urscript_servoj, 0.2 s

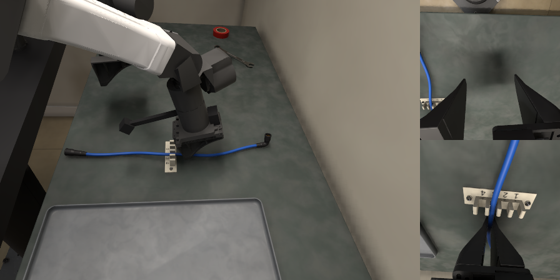R joints 21 47 74 45 98 26, 504 -130 17, 28 -3 -96, 10 99 -1, 6. L joints 39 27 84 68 93 40, 331 60 117, 5 3 -100, -3 100 3, 75. Camera 441 -529 494, 19 66 -72, 98 -19 9
servoj([0.3736, 0.8190, 1.2977, 0.7768, 1.7040, 0.4581]) # right
rq_move(235) # right
servoj([0.6723, 0.4723, 1.4638, 1.1865, 1.6269, 0.6995]) # left
rq_move(0) # left

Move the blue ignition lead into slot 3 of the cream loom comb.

servoj([0.3736, 0.8191, 1.3132, 0.7547, 1.7040, 0.4580]) # right
rq_move(255) # right
